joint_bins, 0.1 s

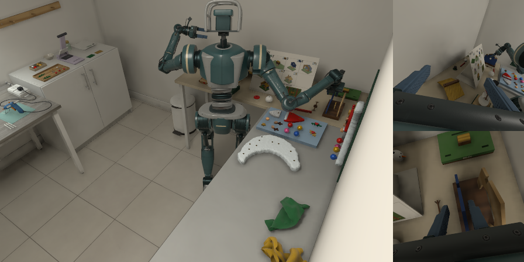R joints -46 29 92 99 -109 93 -34, 72 -685 121, 47 -20 -86, -39 -92 0, 39. L joints 46 43 -14 98 -58 79 -46, 470 166 353, 7 -98 -18, -100 -7 -1, 110. Torso joints 358. Base. Camera -1584 -139 1148, 75 16 -64, 16 -99 -6

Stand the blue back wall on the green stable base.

128 128 128 128 128 128 128 0 128 128 128 128 128 128 128 255 128 128 128 128
